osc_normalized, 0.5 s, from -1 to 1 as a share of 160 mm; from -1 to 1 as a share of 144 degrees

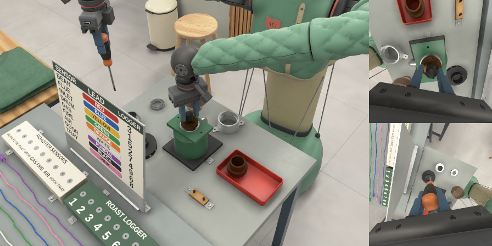R 768 -305 403, 0 1 -100, -91 -41 -1, 29. L 682 -85 166, 1 0 -100, 85 -52 0, 34. Camera 1343 394 989, -55 -42 -72, -56 83 -5

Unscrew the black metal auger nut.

[0.004, 0.001, -0.002, 0.000, 0.000, 0.000, 0.57, 0.003, 0.002, 0.000, 0.001, 0.001, -0.410, 0.39]
